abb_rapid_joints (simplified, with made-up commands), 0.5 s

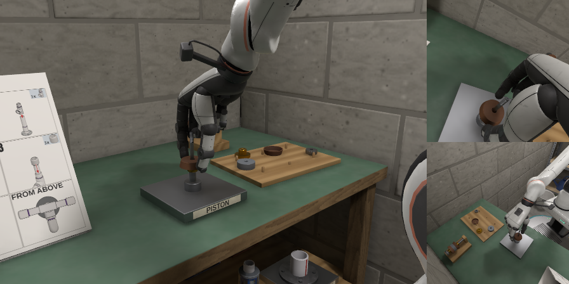R joints 0 5 122 29 23 -41, 605 77 853, -2 14 -99, 99 14 0, 37, tips 21 26 177, 22 106 178, 9 62 96, -14 57 84, -31 58 75. Torso joints 385. Base. Camera -91 280 1095, 90 -32 -28, -34 -94 -1
MoveAbsJ [-0.1,4.9,122.1,29.3,23.2,-41.0], v10, fine, tool0;
g_MoveTo 36.8;
Set_thumb [21.0,26.2,176.6];
Set_index [21.9,106.4,178.4];
Set_middle [9.4,62.2,96.0];
Set_ring [-13.9,56.9,84.0];
Set_little [-31.4,57.7,75.1];
Set_torso [385.2];
Set_base [0.0,0.0,0.0];

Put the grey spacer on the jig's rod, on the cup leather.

MoveAbsJ [-0.1,1.4,119.5,20.1,29.2,-34.4], v100, fine, tool0;
g_MoveTo 36.5;
Set_thumb [21.1,26.0,176.6];
Set_index [20.9,106.4,178.4];
Set_middle [8.7,62.0,105.4];
Set_ring [-13.9,57.1,91.4];
Set_little [-30.0,55.8,83.8];
